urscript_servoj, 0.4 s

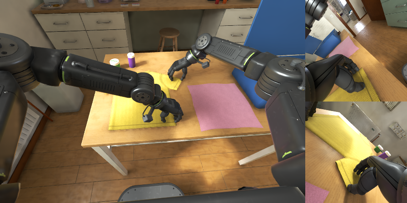R joints 87 33 -98 57 129 -66 -72, 616 -170 18, 0 0 -100, 8 100 0, 36, tips 13 15 104, 17 64 105, 4 63 105, -10 65 102, -24 66 92. L joints 101 17 -113 112 90 -31 4, 378 -96 18, 0 0 -100, -1 100 0, 33, tips 13 -17 105, 18 -62 105, 4 -62 105, -10 -62 102, -23 -64 92. Torso joints 597. Base. Camera 130 -7 461, 62 -5 -79, -8 -100 0
servoj([1.5253, 0.5813, -1.7086, 0.9937, 2.2447, -1.1507, -1.2586]) # right
rq_move(141) # right
set_thumb([0.013, 0.015, 0.104]) # right
set_index([0.017, 0.064, 0.105]) # right
set_middle([0.004, 0.063, 0.105]) # right
set_ring([-0.010, 0.065, 0.102]) # right
set_little([-0.024, 0.066, 0.092]) # right
servoj([1.7651, 0.2933, -1.9718, 1.9484, 1.5756, -0.5388, 0.0751]) # left
rq_move(152) # left
set_thumb([0.013, -0.017, 0.105]) # left
set_index([0.018, -0.062, 0.105]) # left
set_middle([0.004, -0.062, 0.105]) # left
set_ring([-0.010, -0.062, 0.102]) # left
set_little([-0.023, -0.064, 0.092]) # left
set_torso([0.597])
set_base([0.000, 0.000, 0.0000])

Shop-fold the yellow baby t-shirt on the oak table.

servoj([1.5155, 0.5809, -1.7066, 0.9907, 2.2418, -1.1459, -1.2644]) # right
rq_move(142) # right
servoj([1.7542, 0.2891, -1.9781, 1.9419, 1.5624, -0.5323, 0.0779]) # left
rq_move(151) # left
set_thumb([0.013, -0.016, 0.105]) # left
set_ring([-0.010, -0.063, 0.102]) # left
set_little([-0.023, -0.065, 0.092]) # left
set_base([0.000, 0.000, -0.0001])
